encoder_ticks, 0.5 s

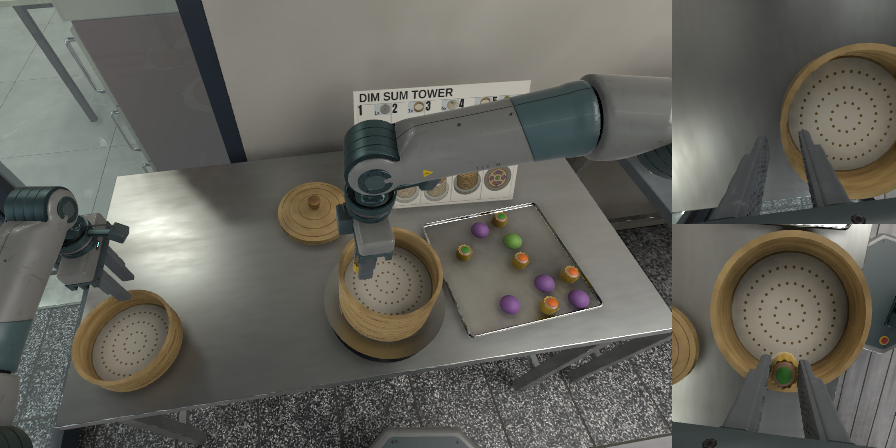R joints 125 -12 -102 87 -54 76 -8, 445 213 220, 0 0 -100, -99 -14 0, 30. L joints 85 87 -78 87 89 -97 -81, 464 700 96, 0 0 -100, -99 -16 0, 34. Torso joints 580. Base. Camera 122 256 802, 57 1 -82, 0 -100 -1
3468,1914,890,3034,1432,2908,1957,30,3016,3034,1161,3036,3063,942,1130,34,580,0,0,2048

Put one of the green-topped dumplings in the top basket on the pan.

3416,1903,845,3073,1380,2840,1991,29,3017,3034,1161,3037,3063,943,1130,34,580,0,0,2048
